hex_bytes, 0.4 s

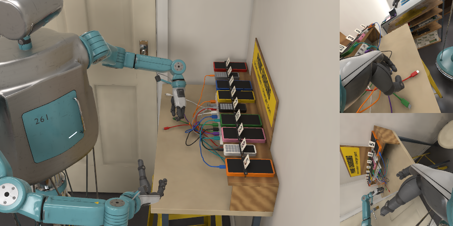R -51 871 951, 8 -21 98, 58 80 12, 96, tips 15 -12 123, 21 106 124, 4 106 125. L 28 1024 1470, -16 98 -6, -35 0 94, 6, tips 18 -32 106, 18 -62 107, 6 -43 74. Base. Camera 1072, 0 56 83, 100 0 0

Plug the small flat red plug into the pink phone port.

8008008008008008000008008008008008008008008008008AC80AA0D8068047E6F00800800800800800800800800800800800800
